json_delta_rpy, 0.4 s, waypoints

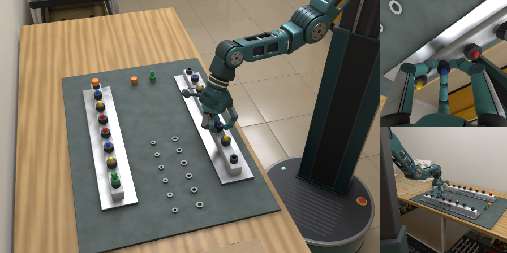R 518 -259 941, -17 5 -98, -95 25 18, 26, tips 0 -22 152, 19 11 152, -18 11 153. Base. Camera 1406 199 1804, -64 -40 -66, -54 84 0

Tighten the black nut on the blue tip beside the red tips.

{"arm": {"position": {"x": -0.4, "y": 0.6, "z": 1.7}, "rotation": {"roll": 0.1, "pitch": 0.1, "yaw": 45.1}, "grip": 0.22, "thumb": {"thumb_x": 0.0, "thumb_y": -2.9, "thumb_z": -0.5}, "index": {"index_x": 2.5, "index_y": 1.3, "index_z": -0.4}, "middle": {"middle_x": -1.9, "middle_y": 0.9, "middle_z": -0.1}}, "base": {"forward": 0.2, "left": 0.0, "turn_left": 0.0}}
